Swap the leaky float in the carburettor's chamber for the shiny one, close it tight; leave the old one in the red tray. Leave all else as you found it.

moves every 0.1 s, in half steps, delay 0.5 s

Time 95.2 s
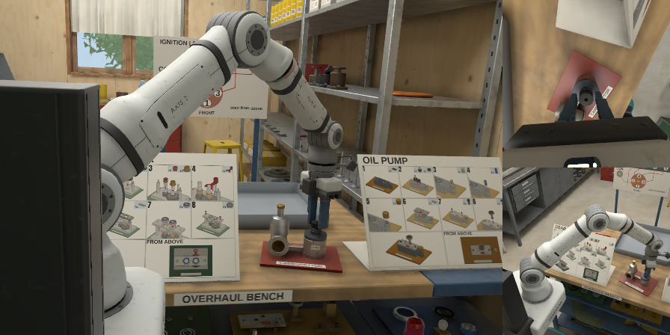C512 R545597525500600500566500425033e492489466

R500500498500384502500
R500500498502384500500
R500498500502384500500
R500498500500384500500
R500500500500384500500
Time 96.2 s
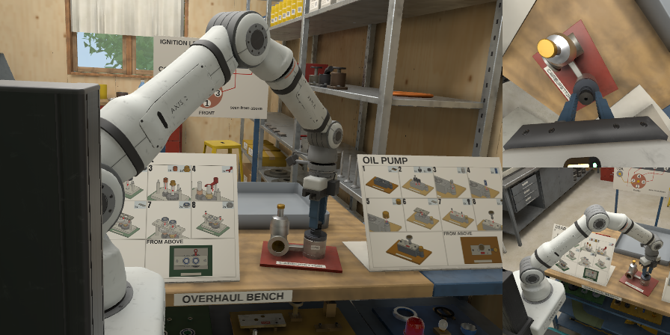C512 R545597525500600500533500594033e492489466

hold
R500500500500496500500
R498500500500500500488
hold
hold
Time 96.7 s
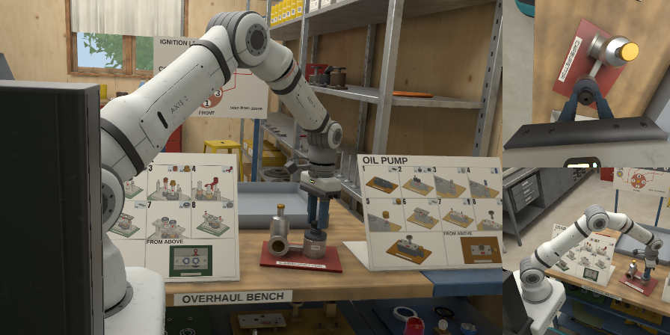C512 R545597525500600500445500583033e492488466

hold
hold
hold
R500500500500546500500
R500500500500592500500
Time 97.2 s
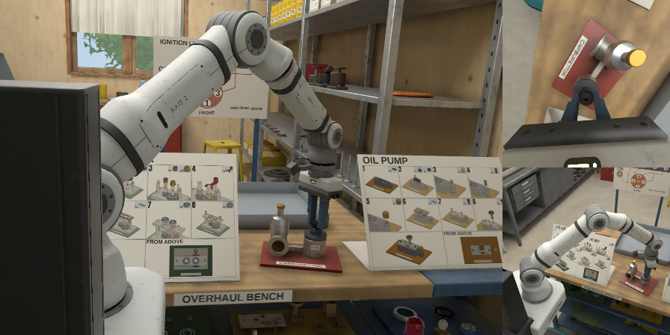C512 R545597525500600500443500582025e492488466

R500500500500614500500
R500500500500616500500
R500500500500618500500
R500500500498618500500
R500500500498616500500
R500500500500616500500
R500500500500616500500
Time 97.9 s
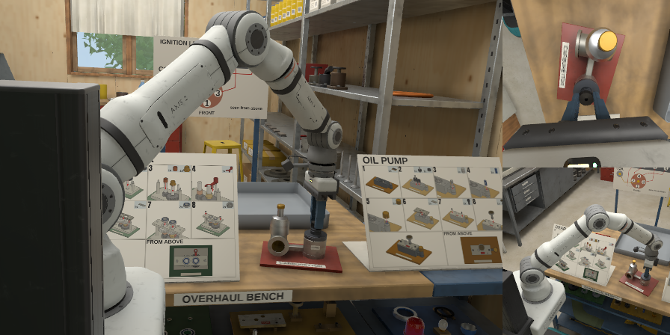C512 R545597525500600500502500600025e492488466

R500500500498616500500
R500500500498616498500
R500500500498616498500
R500500500500618500500
R500500500500618500500
